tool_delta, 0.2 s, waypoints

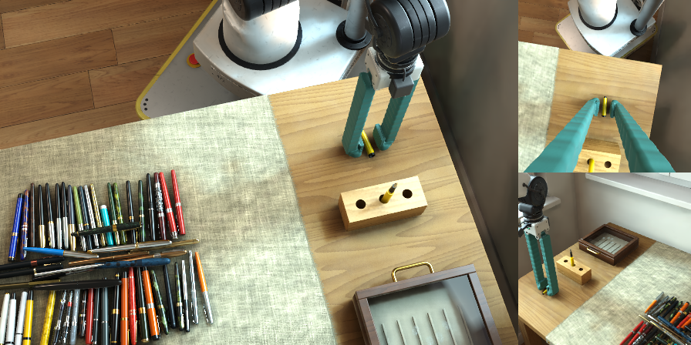R 225 1335 629, 0 100 0, 96 0 27, 32. Camera 2110, 1 92 39, 100 -1 0

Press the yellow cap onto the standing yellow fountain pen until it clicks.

R500500500500501501490
